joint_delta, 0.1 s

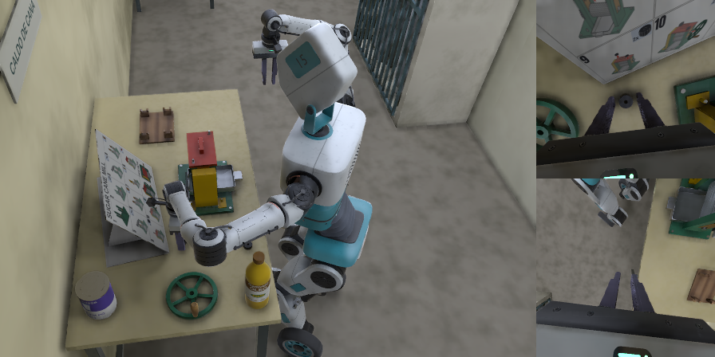R joints 139 65 -106 107 -61 111 -75, 360 -330 1085, 0 0 -100, 87 50 0, 24. L joints 107 63 -119 110 -87 75 69, 421 318 818, 0 0 -100, 40 -92 0, 50. Torso joints 293. Base. Camera -179 1175 2251, 22 -64 -73, -93 -37 4

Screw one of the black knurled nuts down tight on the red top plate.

L500499500501500500502496 B500500500
